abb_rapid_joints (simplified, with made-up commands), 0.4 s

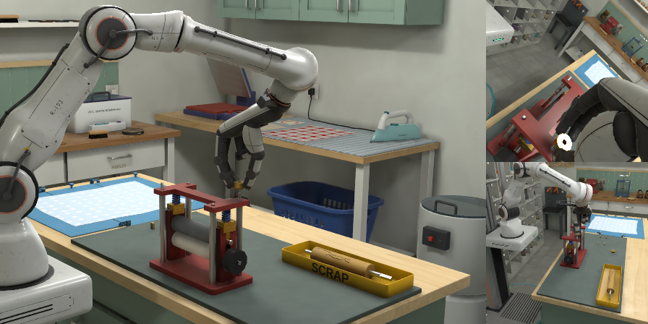R joints 23 28 78 -10 118 -169, 575 -111 258, 2 0 -100, -22 97 0, 20, tips 21 46 176, 33 87 177, 8 88 178, -15 61 79, -32 59 72. Torso joints 578. Base. Camera -561 -1324 660, 67 71 -21, 73 -68 1
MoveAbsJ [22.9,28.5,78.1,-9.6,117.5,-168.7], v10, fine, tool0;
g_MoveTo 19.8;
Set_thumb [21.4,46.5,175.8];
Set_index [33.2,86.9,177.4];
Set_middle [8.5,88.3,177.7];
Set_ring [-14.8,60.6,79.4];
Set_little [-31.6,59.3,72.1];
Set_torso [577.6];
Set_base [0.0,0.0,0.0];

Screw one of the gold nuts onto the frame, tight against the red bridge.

MoveAbsJ [22.8,29.0,77.5,-10.7,118.5,-169.3], v20, fine, tool0;
g_MoveTo 4.9;
Set_thumb [21.9,59.9,171.7];
Set_index [32.3,81.3,175.9];
Set_middle [8.2,79.5,174.4];
Set_ring [-14.8,60.7,79.2];
Set_little [-30.5,59.2,72.6];
